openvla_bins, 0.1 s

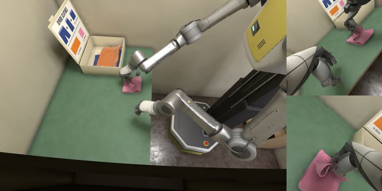R -108 -102 1007, 14 50 86, -99 5 13, 0, tips 16 38 135, 26 53 135, 8 54 137, -11 51 131. L 15 96 817, -4 50 87, 94 31 -14, 48, tips 13 -18 134, 25 -83 135, 6 -83 135, -11 -84 131. Base. Camera 1654, 3 -50 -87

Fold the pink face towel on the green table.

126 129 129 127 133 125 0 128 128 128 128 128 128 128 128 128 128 128 128 128 128 128 128 128 128 120 128 128 128 128 128 128 128 128 128 128 128 128 128 128 128
